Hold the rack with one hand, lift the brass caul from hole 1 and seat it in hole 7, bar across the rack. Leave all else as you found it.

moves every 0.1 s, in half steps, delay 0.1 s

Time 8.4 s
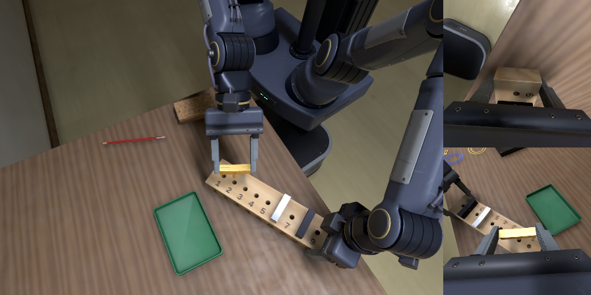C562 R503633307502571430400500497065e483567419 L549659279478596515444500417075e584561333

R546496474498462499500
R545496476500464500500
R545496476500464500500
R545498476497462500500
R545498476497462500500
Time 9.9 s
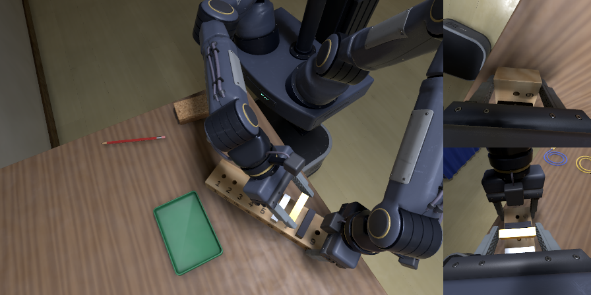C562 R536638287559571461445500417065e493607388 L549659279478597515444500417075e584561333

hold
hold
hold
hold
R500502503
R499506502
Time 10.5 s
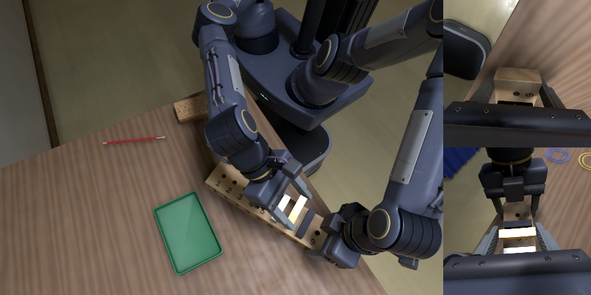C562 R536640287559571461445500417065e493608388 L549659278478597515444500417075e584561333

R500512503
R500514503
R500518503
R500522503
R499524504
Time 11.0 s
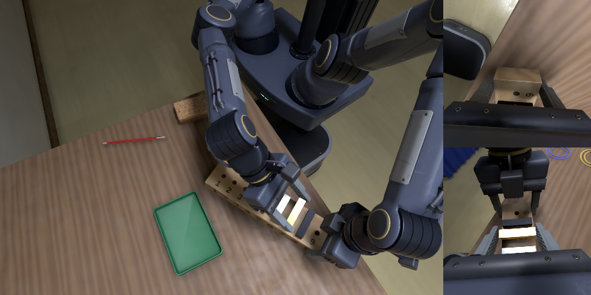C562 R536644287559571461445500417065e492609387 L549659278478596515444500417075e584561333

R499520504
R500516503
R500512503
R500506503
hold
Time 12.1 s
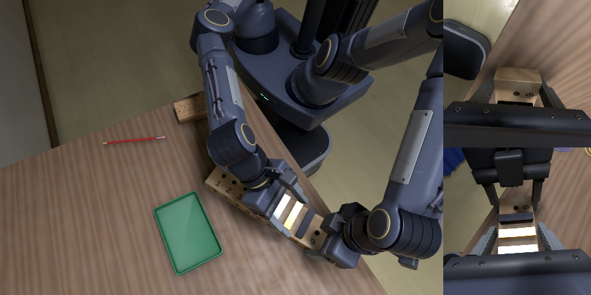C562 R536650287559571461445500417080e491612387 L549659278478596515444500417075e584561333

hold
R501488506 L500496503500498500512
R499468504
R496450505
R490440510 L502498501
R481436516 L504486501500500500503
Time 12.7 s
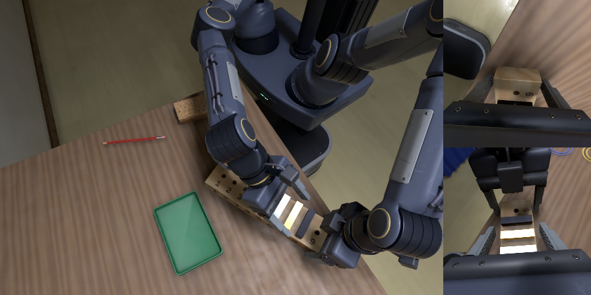C562 R535645287559571462445501417080e492609387 L548658278478596515445500417087e584561333

R471436523498500499500e477474515 L508460499
R466432527498500499503e472474519 L511440495
R465432529 L511434495
R472446522 L512434494500500500505
R489476512 L512436494
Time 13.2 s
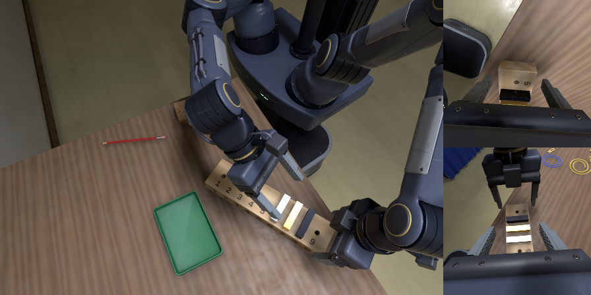C562 R528627292559571461445500417083e487601392 L550648277478596515445500417090e585558337

L508450496
L503474500
hold
L500498503
R500498503
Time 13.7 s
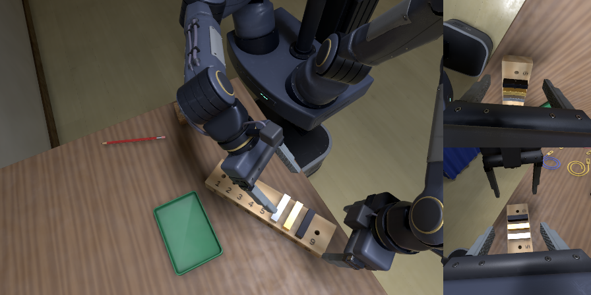C562 R526625293559571461445500417083e486600393 L552639276478596515445500417095e586557339

hold
hold
hold
hold
hold
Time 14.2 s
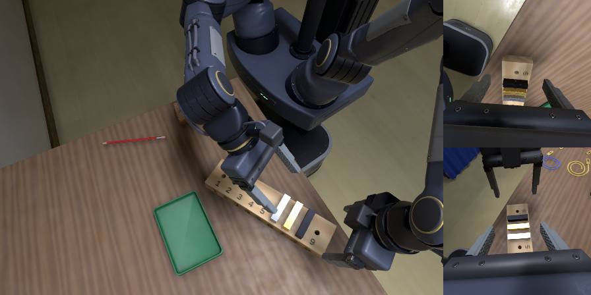C562 R526625293559571461445500417083e486600393 L552638276478596515445500417095e586557339

hold
hold
hold
hold
hold
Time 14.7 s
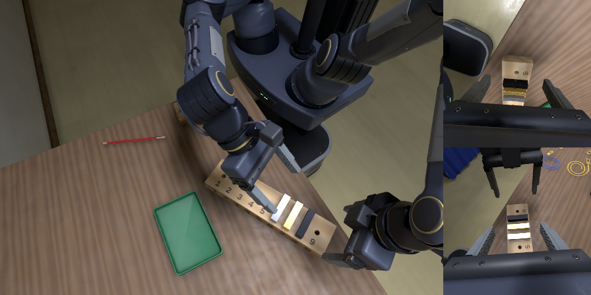C562 R526625293559571461445500417083e486600393 L552638276478596515445500417095e586557339

done
